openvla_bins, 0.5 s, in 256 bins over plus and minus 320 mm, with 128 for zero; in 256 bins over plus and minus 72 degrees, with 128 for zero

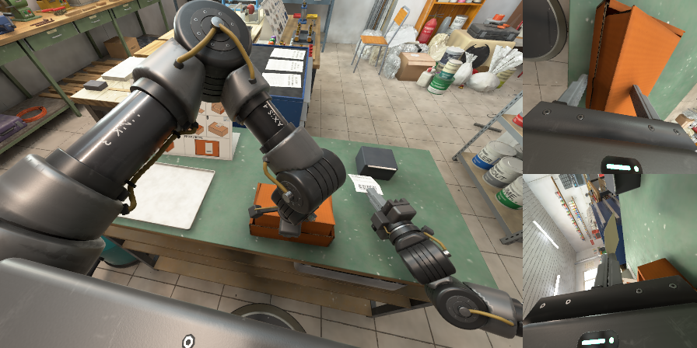R 323 56 587, -15 -64 75, -3 76 65, 0. L 76 127 568, 5 38 92, 15 -92 37, 77. Base. Head 12 50. Camera 633, 0 -64 -77

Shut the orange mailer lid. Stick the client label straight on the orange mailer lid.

128 128 128 128 128 128 0 128 135 133 107 126 130 177 128 128 128 128 128
